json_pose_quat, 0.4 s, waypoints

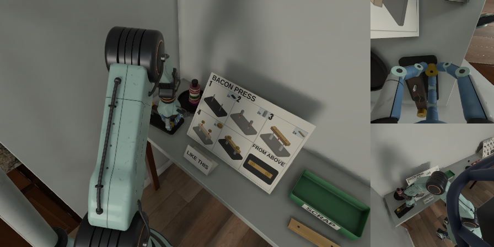R 482 151 62, 0 0 -100, -74 67 0, 22, tips 0 -20 146, 15 9 146, -17 10 146. Base. Camera -71 -189 811, 59 29 -76, 43 -90 -1
{"arm": {"position": [0.482, 0.151, 0.062], "rotation": [0.000, 0.404, -0.915, 0.001], "gripper": 0.022, "thumb": [0.000, -0.020, 0.146], "index": [0.015, 0.009, 0.146], "middle": [-0.017, 0.010, 0.146]}, "base": [0.000, 0.000, 0.000]}

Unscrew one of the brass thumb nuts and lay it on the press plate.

{"arm": {"position": [0.482, 0.151, 0.032], "rotation": [-0.001, 0.405, -0.914, 0.001], "gripper": 0.007, "thumb": [0.000, -0.011, 0.143], "index": [0.005, 0.002, 0.142], "middle": [-0.008, 0.004, 0.142]}}
